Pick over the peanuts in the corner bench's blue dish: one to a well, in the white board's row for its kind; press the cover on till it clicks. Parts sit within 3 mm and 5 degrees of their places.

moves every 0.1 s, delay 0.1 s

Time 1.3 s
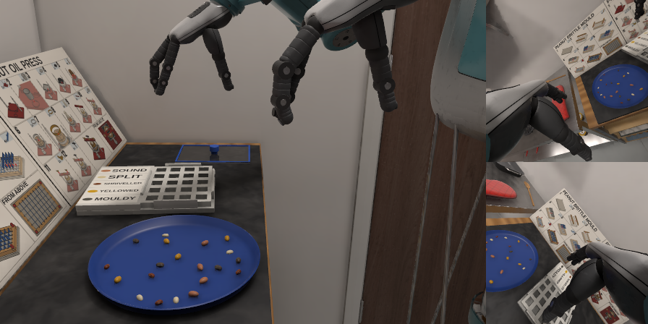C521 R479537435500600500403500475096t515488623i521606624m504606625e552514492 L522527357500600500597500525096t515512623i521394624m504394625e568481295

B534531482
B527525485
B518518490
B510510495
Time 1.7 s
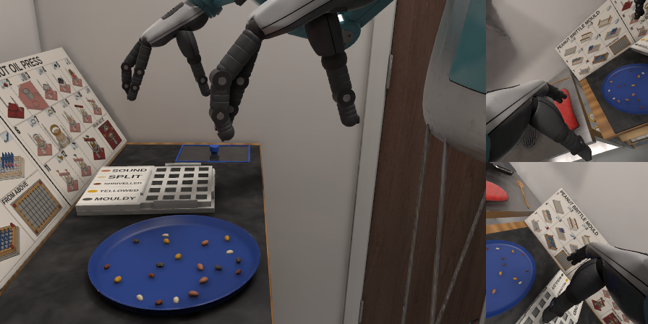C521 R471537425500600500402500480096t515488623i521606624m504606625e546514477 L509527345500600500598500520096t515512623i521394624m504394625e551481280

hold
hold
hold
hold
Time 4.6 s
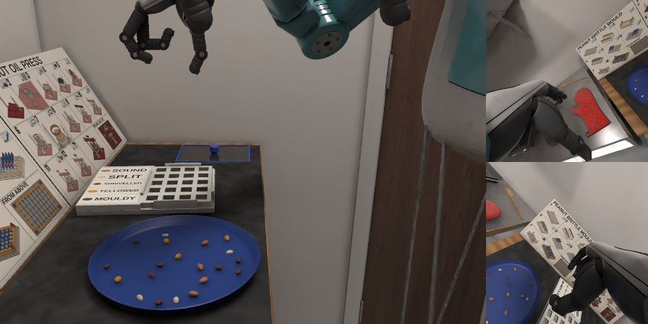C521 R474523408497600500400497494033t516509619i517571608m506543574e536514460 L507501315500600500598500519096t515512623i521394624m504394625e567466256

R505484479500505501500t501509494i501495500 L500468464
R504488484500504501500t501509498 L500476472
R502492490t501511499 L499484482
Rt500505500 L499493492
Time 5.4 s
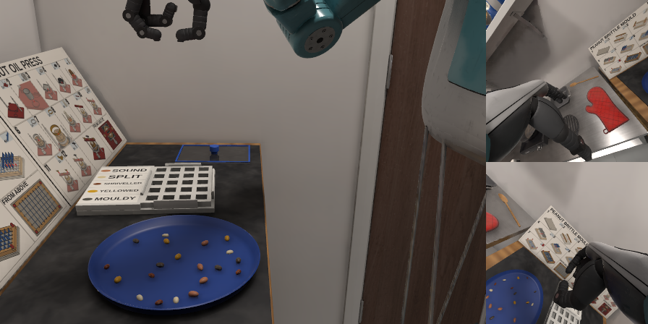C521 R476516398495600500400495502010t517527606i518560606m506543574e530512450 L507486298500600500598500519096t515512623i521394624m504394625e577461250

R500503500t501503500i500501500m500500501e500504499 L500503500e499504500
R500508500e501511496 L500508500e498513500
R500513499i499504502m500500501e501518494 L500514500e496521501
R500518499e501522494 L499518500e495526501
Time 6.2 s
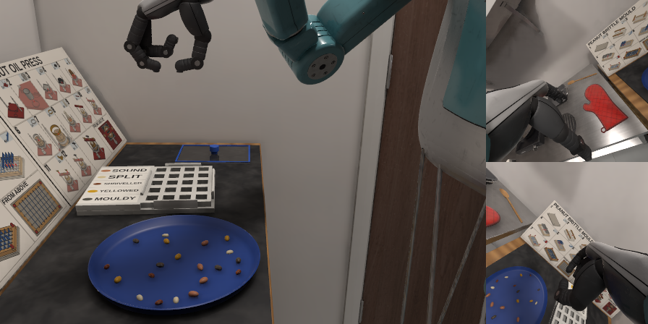C521 R476527398495600500400495502008t518530606i518563608m506544575e531525448 L507497298500600500598500519096t515512623i521394624m504394625e575475250

R500522500e500525497 L500522500e496526500
R500521500e499524496 L499521500e496525500
R500521500e499524496 L499521500e495525500
R500522500e499524497 L500522500e496526500
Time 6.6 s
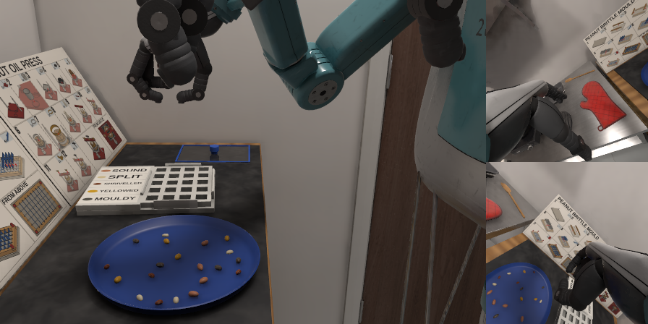C521 R476537398495600500400495502008t518530606i518563608m506544574e532536446 L507507298500600500598500519096t515512623i521394624m504394625e574486250

R500522500e499524497 L500522500500500499500e496525500
R500521500e499524496 L500521500e496524500
R500520500e498523496 L500520500e496524499
R500521500e498524497 L500521500e496525499
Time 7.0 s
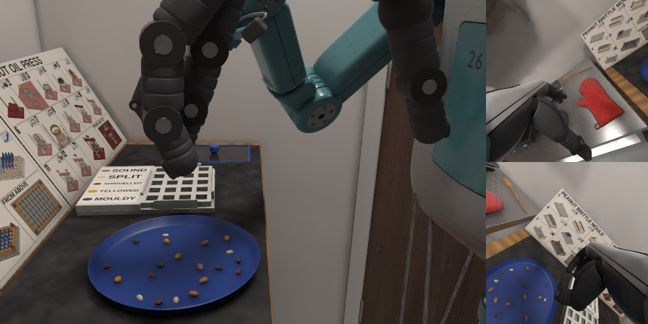C521 R476546398495600500400495502008t518530606i518563608m506544574e531546445 L507516298501600500598499519096t515512623i521394624m504394625e572497250

R500521500e497523498 L500521500e496525499
R500521500e495521502 L500521500e495525499
R499521500e491517509 L500522500e495526499
R499522500e488513514 L500522500e495526499
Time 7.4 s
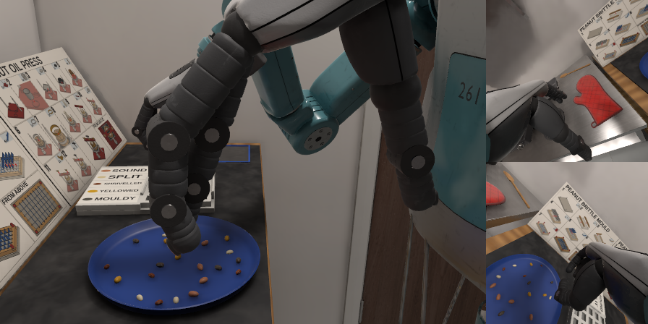C521 R476555398495600500400495502008t518530606i518563608m506544574e530556445 L507525298501600500598499519096t515512623i521394624m504394625e571508249

R500522500e487512515 L500522500e495526499
R501522500e487512515 L500521500e494527499
R501521500e487512513 L500521500e493527500
R500517500e487511509 L500518501e492525500
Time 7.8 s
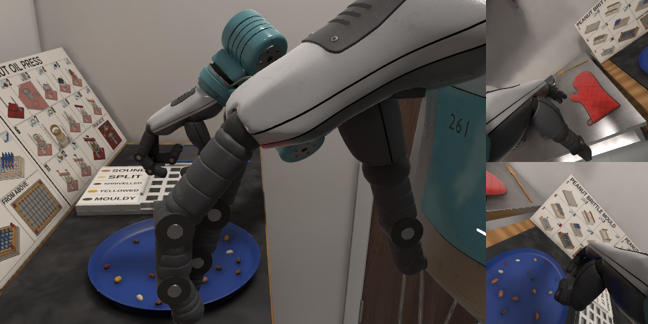C521 R476564398495600500400495502008t518530606i518563608m506544574e525562451 L507534298501600500598499519096t515512623i521394624m504394625e568519249

R500512501e488510506 L501513500e492521500
R500507500e492506504 L501507500500500501500e494515501
Re497501502 L501502500
R501500500
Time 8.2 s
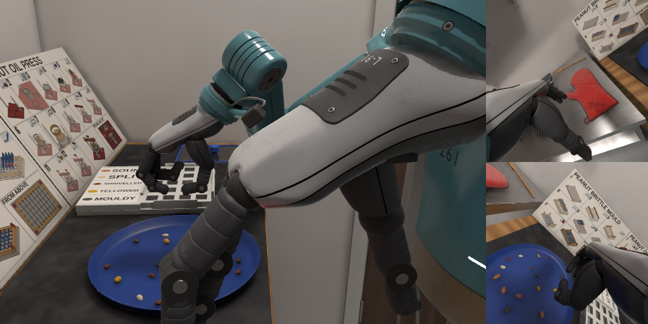C521 R476570398495600500400495502008t518530606i518563608m506544574e520566454 L507540298500600500598500519096t515512623i521394624m504394625e565528249

hold
hold
R499501500
hold
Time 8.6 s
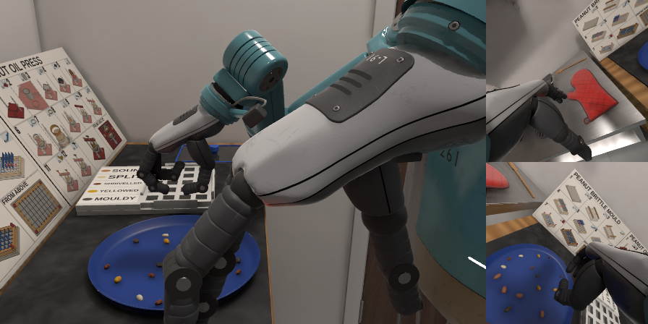C521 R476570398495600500400495502008t518530606i518563608m506544574e520565454 L507540298500600500598500519096t515512623i521394624m504394625e566528249

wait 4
R500501500
R500503500
R500505499500501500500
R500506499
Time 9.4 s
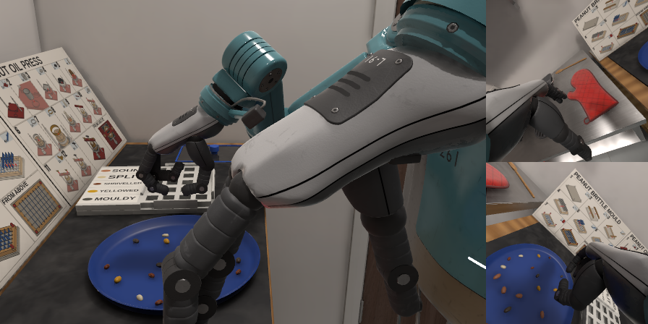C521 R476570398495600500400495502008t518530606i518563608m506544574e521566454 L507540298500600500598500519096t515512623i521394624m504394625e566528249

R500506499
R500507500
R500507500
R500506500
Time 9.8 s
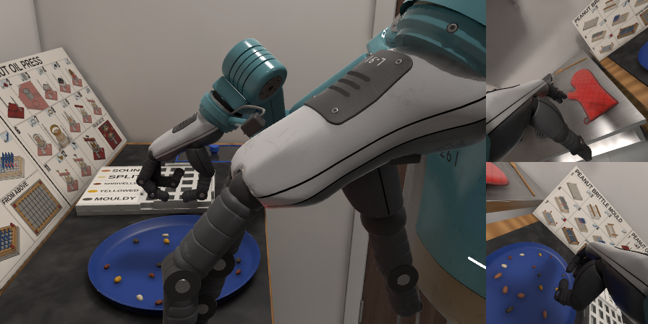C521 R476573398495600500400495502008t518530606i518563608m506544574e522567455 L507540298500600500598500519096t515512623i521394624m504394625e566528249

R500505499
R500506499500501500500
R500506499
R500506500
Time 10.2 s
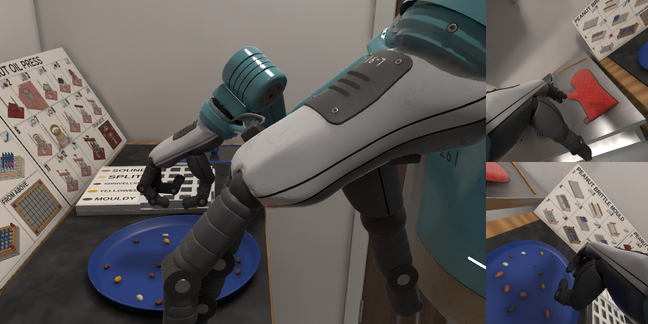C521 R476575397495600500400495503008t518530606i518563608m506544574e523568455 L507540298500600500598500519096t515512623i521394624m504394625e566528249

R500506500
R500506499
R500506499
R500506499500501500500
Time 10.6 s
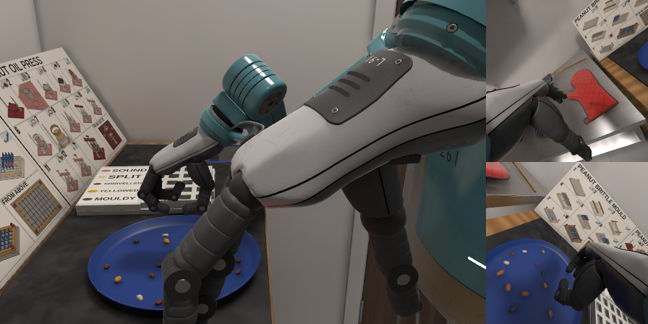C521 R476578397495600500400495503008t518530606i518563608m506544574e524569455 L507540298500600500598500519096t515512623i521394624m504394625e566528249

R499506500
R499506500
R500506500
R500506499
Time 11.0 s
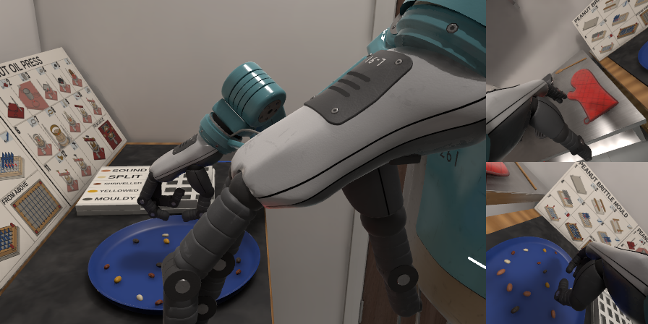C521 R476580397495600500400495504008t518530606i518563608m506544574e525570456 L507540298500600500598500519096t515512623i521394624m504394625e566528249

R500506499
R500506499
R500506500500501500500
R500506500
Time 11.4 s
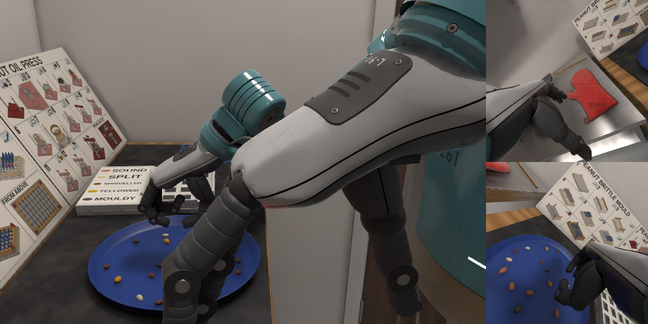C521 R476583397495600500400495504008t518530606i518563608m506544574e526571456 L507540298500600500598500519096t515512623i521394624m504394625e566528249

R500506499
R500506499
R500506499
R500505500
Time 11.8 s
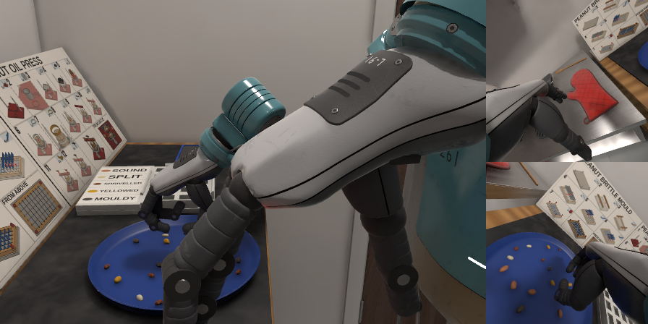C521 R476585396495600500400495505008t518530606i518563608m506544574e527572456 L507540298500600500598500519096t515512623i521394624m504394625e566528249

R500505500500501501500
R500506500
R500506499
R500506499
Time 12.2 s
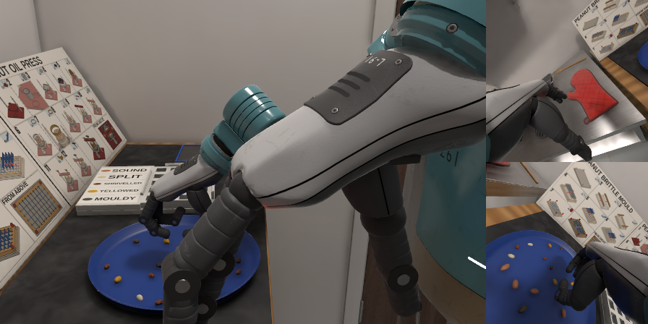C521 R476588396494600500400494506008t518530606i518563608m506544574e528572456 L507540298500600500598500519096t515512623i521394624m504394625e566528249

R500506499
R499506500
R499506500
R500506499500501500500
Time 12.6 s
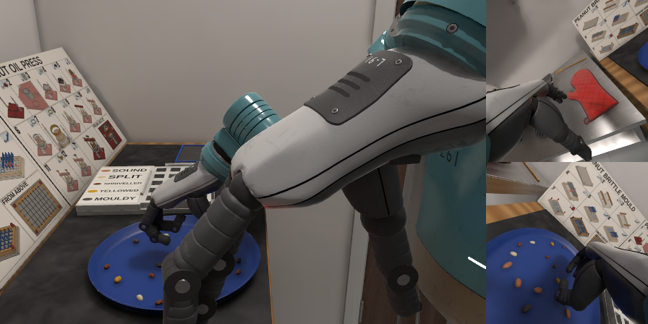C521 R476590396494600500400494506008t518530606i518563608m506544574e529573456 L507540298500600500598500519096t515512623i521394624m504394625e566528249

R500506499
R500506499
R500505500
R500505500e499499503
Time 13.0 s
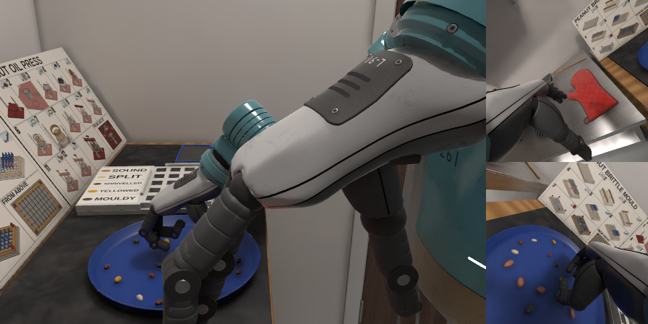C521 R475593396494600500400494507008t518530606i518563608m506544574e530574456 L507540298500600500598500519096t515512623i521394624m504394625e566528249

R500504500
R500504500
R500505500
R500505500
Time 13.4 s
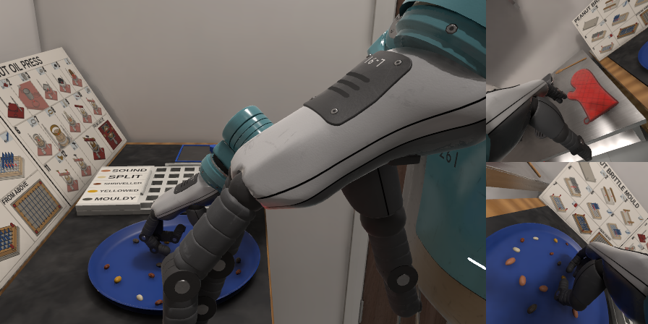C521 R475595396494600500400494507008t518530606i518563608m506544574e530574457 L507540298500600500598500519096t515512623i521394624m504394625e565528249

R500504501
R500504500
R500504500
R500500500t499500501
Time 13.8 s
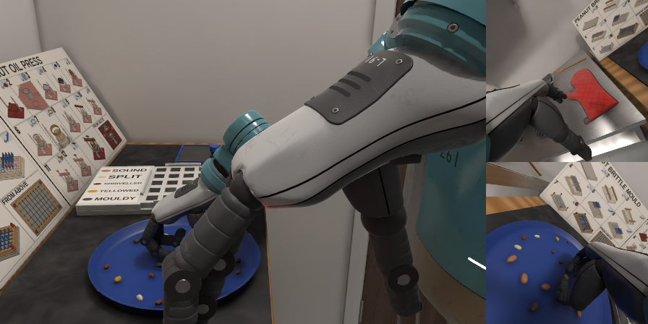C521 R475596396494600500400494507008t518531606i518563608m506544574e531574457 L507540298500600500598500519096t515512623i521394624m504394625e565528249

hold
Rt499499501
hold
hold
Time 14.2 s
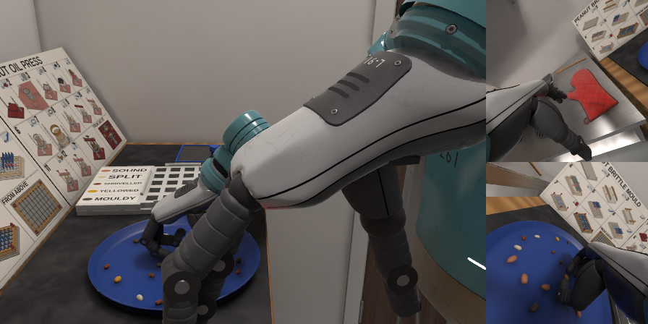C521 R475596396494600500400494507008t518531606i518563608m506544574e531574457 L507540298500600500598500519096t515512623i521394624m504394625e565528249

hold
hold
R500500501t500499501
R500501502500500499500t500502501i500497500
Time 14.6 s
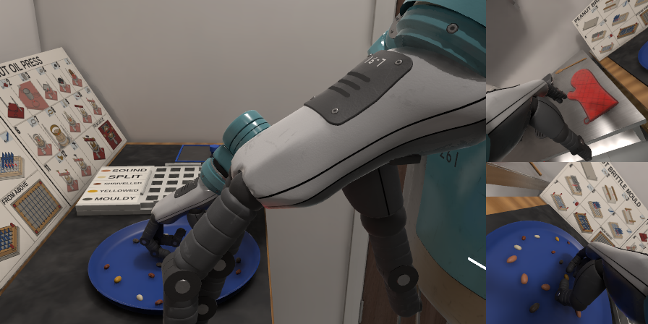C521 R475596396494600500400494507008t517530606i518563608m506544574e531574457 L507540298500600500598500519096t515512623i521394624m504394625e565528249

Rt500505500i500495500
Ri501495500
Ri501495500
Ri501495500
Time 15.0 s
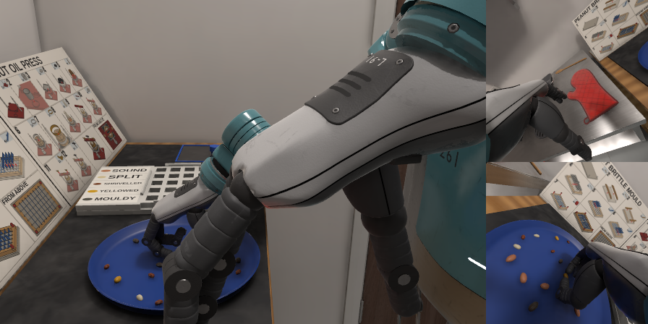C521 R476596396495600500400495507003t517534606i518560608m506543574e531574457 L507540298500600500598500519096t515512623i521394624m504394625e565528249

R500500500t500501500i500495500
Rt500502500i500495500
Rt500498500i500499500
Rt500500499i500498499m500500499
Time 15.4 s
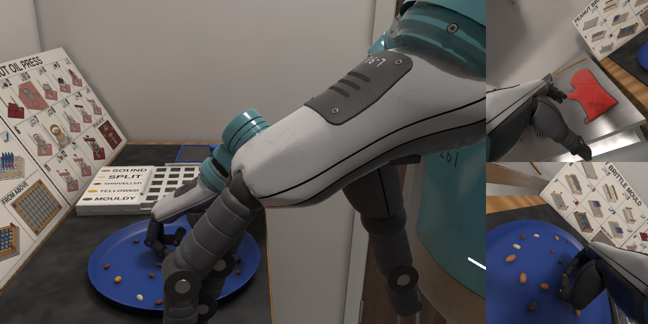C521 R475596396495600500400495507000t517536606i519554608m506543574e531574457 L507540298500600500598500519096t515512623i521394624m504394625e565528249

Rt501502498i501498498m500500497
hold
Rt501504499i501497499m500500497
Ri500497499m500500497
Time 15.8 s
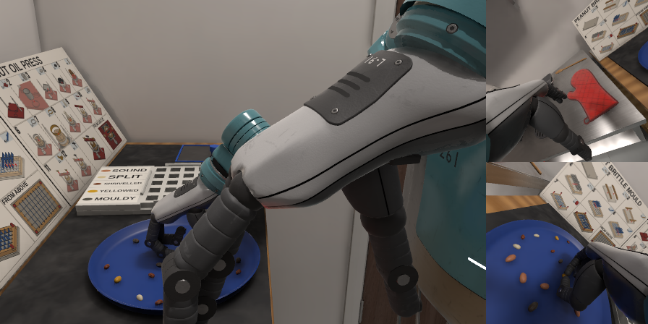C521 R476596396495600500400495507000t518536605i519553607m506544572e531574457 L507540298500600500598500519096t515512623i521394624m504394625e565528249

R500498500m500500497
R500496500t500503499m500500497
R500494501m500500497
R500493503m500500497
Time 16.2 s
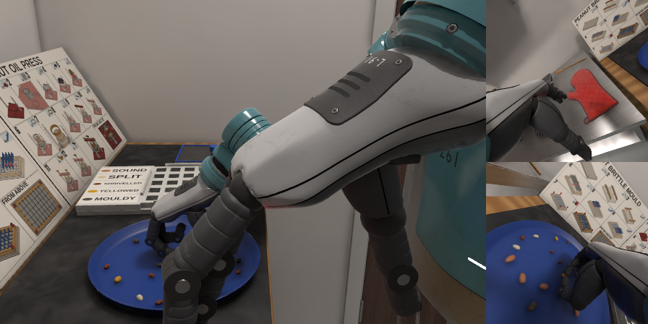C521 R476595396495600500400495507000t518536606i519553608m506544568e531574457 L507540298500600500598500519096t515512623i521394624m504394625e565528249

R501491504
R501491504m500501498
R500494502
hold
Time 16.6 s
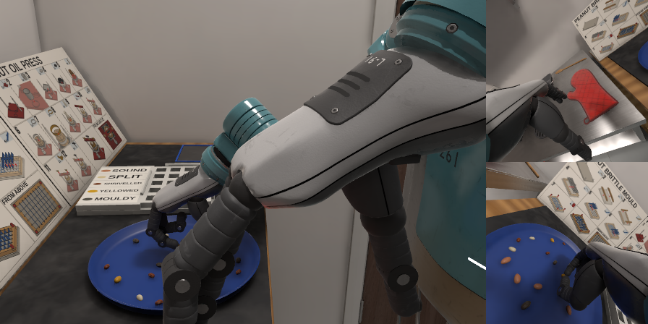C521 R476592398495600500400495507000t518536606i519553608m507544565e530573458 L507540298500600500598500519096t515512623i521394624m504394625e565528249

R500500500
hold
R501498502
R501489510
R501480521
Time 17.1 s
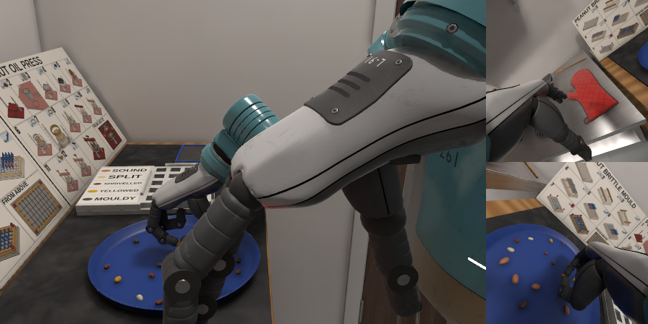C521 R476591398495600500400495507000t518536606i519553608m507545565e530573458 L507540298500600500598500519096t515512623i521394624m504394625e565528249

R503482541
R505490558
R505496566e531477563
R505499567
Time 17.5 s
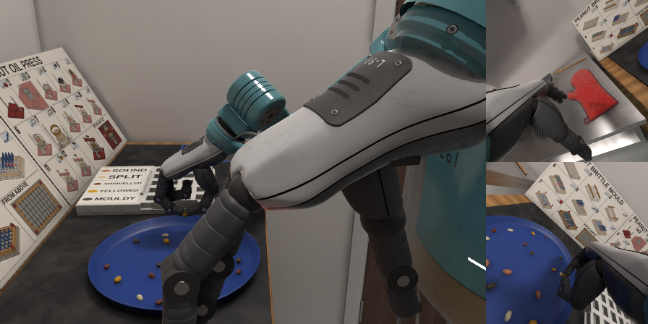C521 R477585414495600500400495507000t518536606i519553608m507545565e534569472 L507540298500600500598500519096t515512623i521394624m504394625e566528249

R505502567
R505505564
R504510548
R503513530
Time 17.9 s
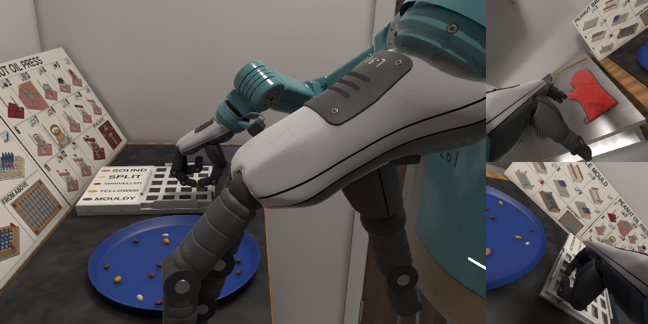C521 R480585442495600500400495507000t518536606i519553608m507545565e552553497 L507540298500600500598500519096t515512623i521394624m504394625e566528249

R501510515
hold
hold
hold
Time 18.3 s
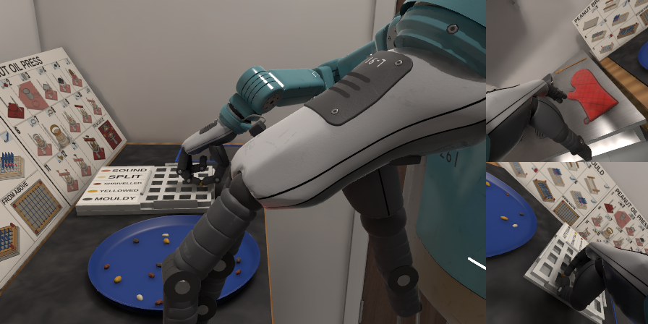C521 R481589450495600500400495507000t518536606i519553608m507545565e558546502 L507540298500600500598500519096t515512623i521394624m504394625e566528249

hold
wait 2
R500501500500499500500
hold
R500500500
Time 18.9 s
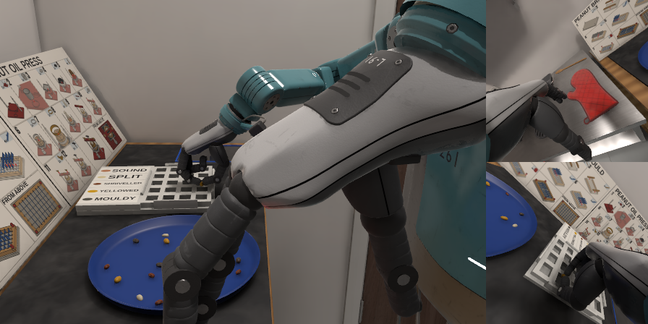C521 R481589450495600500400495506000t518536606i519553608m507545565e558546502 L507540298500600500598500519096t515512623i521394624m504394625e566528249

hold
hold
R500503500
R500505500
Rt500501500i500499500
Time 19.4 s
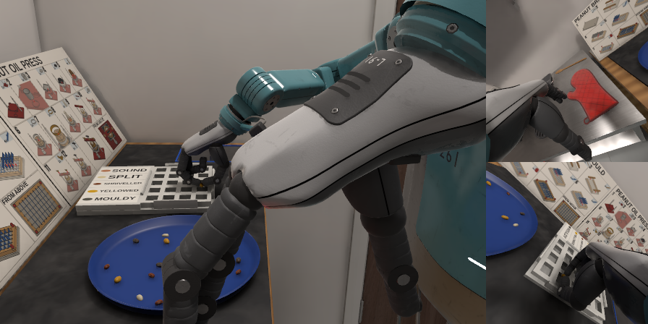C521 R481590450495600500400495506000t518536606i519553608m507545565e558546502 L507540298500600500598500519096t515512623i521394624m504394625e566528249

Rt500499500i500501500
Rt500498500i500502500
Rt500498500i500503500
Rt500496500i499506500m500500502
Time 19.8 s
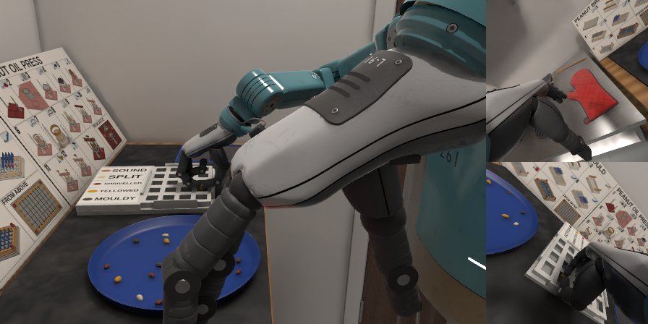C521 R481590450495600500400495506000t518535606i519554608m507545565e558547502 L507540298500600500598500519096t515512623i521394624m504394625e566528249

Rt500498500i499506500m500499505
hold
Rm500500502
R500497500m500500501
